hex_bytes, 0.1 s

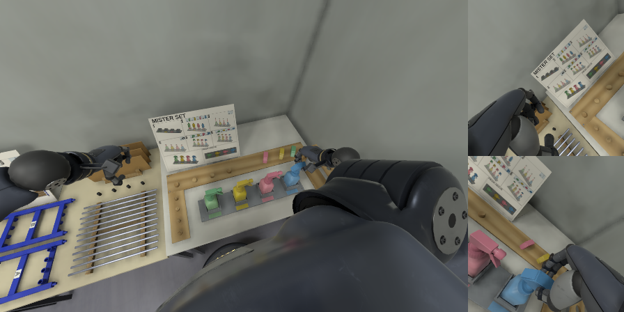R 291 621 370, 0 100 1, -35 -1 94, 17, tips 15 29 124, 23 62 126, 5 60 125, -10 43 56, -22 41 51. L -336 457 250, 0 100 0, 5 0 -100, 24, tips 16 -20 106, 17 -74 107, 6 -44 74, -10 -40 66, -21 -39 59. Base. Head -31 56. Camera 818, 0 83 56, 100 0 0

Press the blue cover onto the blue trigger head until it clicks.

800800800800800800F89800800800800800800800800800800800800800800800800800800800800800BF6800800800800800800800800800800800800800800800800800800800800
